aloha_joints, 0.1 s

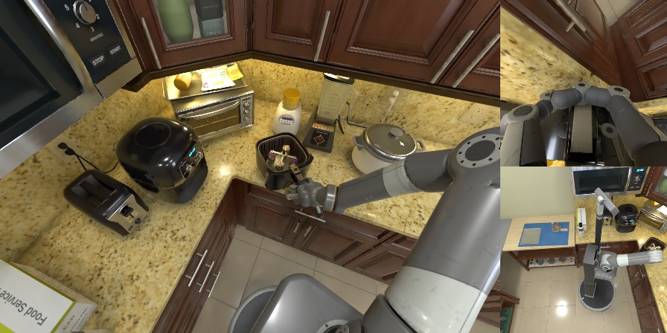R joints 2 51 30 126 -5 -24 -120, 510 319 97, 31 52 -79, -86 51 0, 52, tips 0 -36 170, 30 -25 119, 0 40 178, -30 -26 131. Torso joints 933. Base. Head 37 54. Camera -1 202 932, 47 36 -81, 60 -80 0
[0.044, 0.898, 0.519, 2.196, -0.086, -0.418, -2.101, 0.34, 0.000, -0.036, 0.170, 0.030, -0.025, 0.119, 0.000, 0.040, 0.178, -0.030, -0.026, 0.131, 0.933, 0.000, 0.000, 0.000, 0.649, 0.937]

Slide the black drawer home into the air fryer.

[0.128, 0.959, 0.565, 2.235, -0.116, -0.585, -2.063, 0.33, 0.000, -0.033, 0.168, 0.030, -0.025, 0.119, 0.000, 0.040, 0.178, -0.030, -0.027, 0.127, 0.933, 0.000, 0.000, 0.000, 0.648, 0.937]
